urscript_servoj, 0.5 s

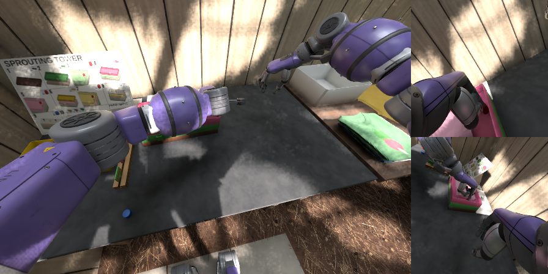R joints 108 56 -72 56 111 -75 -59, 602 -374 168, 0 -1 -100, 57 82 0, 24, tips 15 27 124, 21 66 125, 4 67 125, -12 67 121. L joints 101 -2 -89 72 16 -72 90, 639 -138 100, 35 -8 -93, -94 -5 -34, 0, tips 21 -44 80, 17 -47 124, 6 -43 75, -10 -40 67. Torso joints 406. Base. Camera 169 -16 480, 61 -13 -78, -21 -98 0
servoj([1.8881, 0.9704, -1.2506, 0.9798, 1.9298, -1.3058, -1.0292]) # right
rq_move(191) # right
set_thumb([0.015, 0.027, 0.124]) # right
set_index([0.021, 0.066, 0.125]) # right
set_middle([0.004, 0.067, 0.125]) # right
set_ring([-0.012, 0.067, 0.121]) # right
servoj([1.7551, -0.0263, -1.5566, 1.2552, 0.2763, -1.2598, 1.5722]) # left
rq_move(255) # left
set_thumb([0.021, -0.044, 0.080]) # left
set_index([0.017, -0.047, 0.124]) # left
set_middle([0.006, -0.043, 0.075]) # left
set_ring([-0.010, -0.040, 0.067]) # left
set_torso([0.406])
set_base([0.000, 0.000, 0.0000])

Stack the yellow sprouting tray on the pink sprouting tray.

servoj([1.8872, 0.9696, -1.2507, 0.9780, 1.9300, -1.3056, -1.0303]) # right
set_middle([0.004, 0.067, 0.126]) # right
servoj([1.7799, -0.0211, -1.5230, 1.2750, 0.3118, -1.2878, 1.5343]) # left
set_index([0.017, -0.047, 0.125]) # left
set_ring([-0.010, -0.040, 0.066]) # left
